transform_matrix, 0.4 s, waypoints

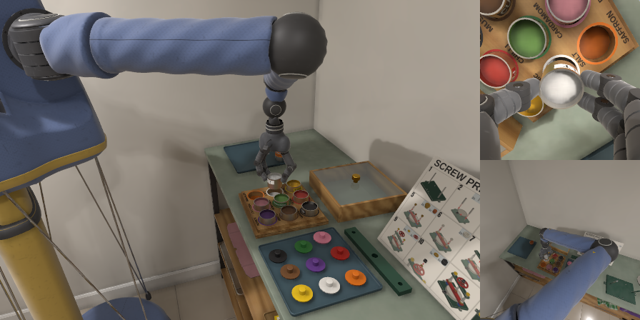R 645 -388 100, 0 0 -100, -35 94 0, 44, tips 0 -34 176, 15 33 178, -15 32 178. Camera -99 -1162 749, 53 70 -47, 77 -63 -6
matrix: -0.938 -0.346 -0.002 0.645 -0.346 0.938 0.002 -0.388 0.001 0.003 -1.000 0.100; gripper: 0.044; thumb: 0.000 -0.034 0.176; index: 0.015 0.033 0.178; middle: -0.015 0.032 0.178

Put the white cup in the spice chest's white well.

matrix: -0.940 -0.341 0.012 0.647 -0.341 0.940 0.015 -0.388 -0.016 0.010 -1.000 0.072; gripper: 0.030; thumb: 0.000 -0.024 0.174; index: 0.015 0.024 0.176; middle: -0.015 0.026 0.176
